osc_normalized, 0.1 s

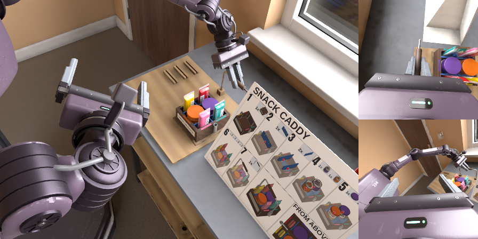R 478 -50 507, -31 94 -17, 88 21 -43, 110. L 696 382 123, 44 -41 -80, -68 -74 0, 14. Base. Camera 689 -401 894, -15 60 -79, 97 24 0

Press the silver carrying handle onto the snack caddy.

[0.000, 0.000, 0.000, 0.000, 0.000, 0.000, -1.00, 0.001, 0.001, 0.024, 0.000, 0.000, 0.000, 1.00, 0.000, 0.000, 0.000]
